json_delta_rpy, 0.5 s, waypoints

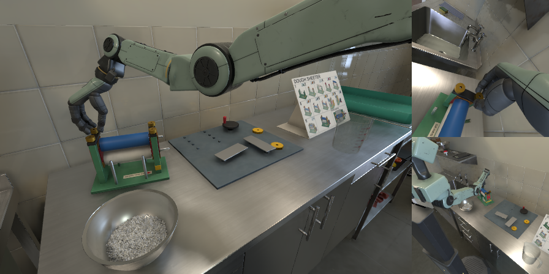R 864 130 189, 0 0 -100, 70 72 0, 16, tips 18 39 148, 28 74 150, 5 74 149, -16 70 146. Base. Camera 209 378 448, 55 -71 -45, -79 -61 -2

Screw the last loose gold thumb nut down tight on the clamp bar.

{"arm": {"position": {"x": 1.7, "y": 2.3, "z": -0.1}, "rotation": {"roll": -0.3, "pitch": -0.3, "yaw": -33.1}, "grip": 0.00, "thumb": {"thumb_x": 6.6, "thumb_y": 31.0, "thumb_z": -13.1}, "index": {"index_x": -1.5, "index_y": -18.2, "index_z": -6.4}, "middle": {"middle_x": 1.0, "middle_y": -11.0, "middle_z": -4.0}, "ring": {"ring_x": 0.0, "ring_y": -0.8, "ring_z": 0.0}}}
